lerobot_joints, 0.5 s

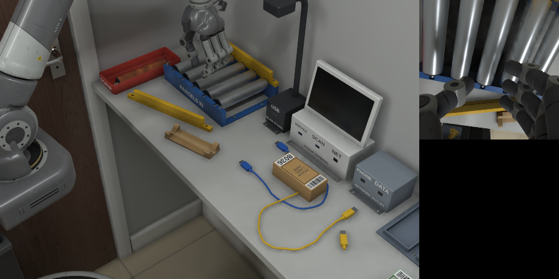R joints 2 32 6 89 -27 72 73, 647 8 114, -3 -6 -100, 7 -100 6, 41, tips 0 -34 176, 30 30 178, 0 30 177, -30 28 178. Torso joints 746. Camera -242 -946 978, 52 54 -66, 71 -70 -2
{"j1.pos": 1.8, "j2.pos": 32.0, "j3.pos": 5.7, "j4.pos": 89.3, "j5.pos": -27.1, "j6.pos": 71.6, "j7.pos": 72.8, "grip.pos": 27, "thumb_x.pos": 0.0, "thumb_y.pos": -34.4, "thumb_z.pos": 175.7, "index_x.pos": 30.3, "index_y.pos": 30.4, "index_z.pos": 177.8, "middle_x.pos": 0.0, "middle_y.pos": 29.8, "middle_z.pos": 177.5, "ring_x.pos": -30.3, "ring_y.pos": 28.3, "ring_z.pos": 177.8, "t1.pos": 746.1}

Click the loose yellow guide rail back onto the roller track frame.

{"j1.pos": 6.4, "j2.pos": 25.4, "j3.pos": 11.8, "j4.pos": 100.9, "j5.pos": -27.6, "j6.pos": 62.7, "j7.pos": 48.1, "grip.pos": 18, "thumb_x.pos": 0.0, "thumb_y.pos": -27.6, "thumb_z.pos": 174.3, "index_x.pos": 30.3, "index_y.pos": 25.5, "index_z.pos": 177.5, "middle_x.pos": 0.0, "middle_y.pos": 25.4, "middle_z.pos": 177.1, "ring_x.pos": -30.3, "ring_y.pos": 25.8, "ring_z.pos": 177.7, "t1.pos": 746.1}
